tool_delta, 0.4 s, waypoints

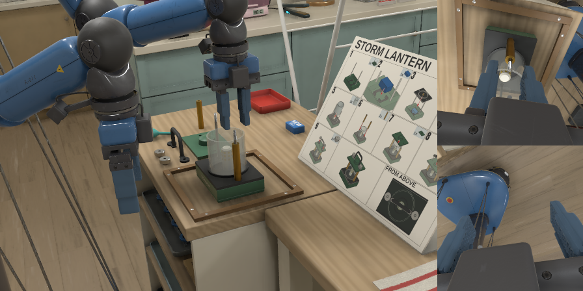R -165 378 721, 1 100 0, 10 0 -99, 94. L 2 371 962, 0 100 0, -94 0 -35, 30. Base. Camera 539, -3 40 92, 100 8 0

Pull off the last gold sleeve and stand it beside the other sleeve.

R500500500 L500500589500500500500 B500500500
